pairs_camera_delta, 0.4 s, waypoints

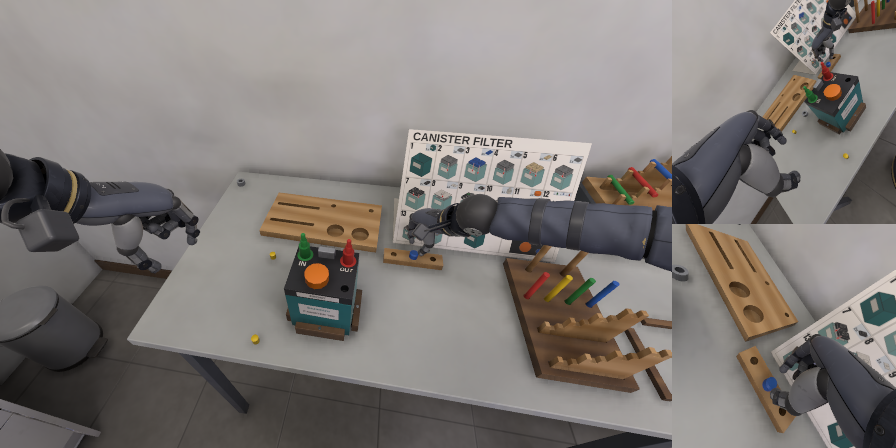R 201 52 724, 0 70 72, -36 -67 65, 14, tips 15 27 124, 15 68 126, 6 43 74, -10 40 66, -22 39 60. L -236 38 422, 0 70 72, -57 59 -57, 28, tips 15 -17 124, 15 -77 125, 7 -44 74, -10 -40 66, -21 -39 59. Base. Head -6 46. Camera 621, 0 -70 -72

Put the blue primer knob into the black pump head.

R: position x=+0 y=+11 z=+11 rotation rx=+0.0 ry=+0.4 rz=-0.3 grip=+8 thumb thumb_x=+0 thumb_y=-6 thumb_z=+0 index index_x=+0 index_y=+5 index_z=-1 middle middle_x=+0 middle_y=+0 middle_z=+0 ring ring_x=+0 ring_y=+0 ring_z=-1 little little_x=+0 little_y=+0 little_z=+0 | L: position x=+0 y=+0 z=+0 grip=+1 thumb thumb_x=+0 thumb_y=+0 thumb_z=+0 middle middle_x=+0 middle_y=-1 middle_z=-1 ring ring_x=+0 ring_y=+0 ring_z=+0 little little_x=+0 little_y=+0 little_z=+0 | base forward=+0 left=+0 turn_left=+0.0 | head pan=-0.2 tilt=+0.0
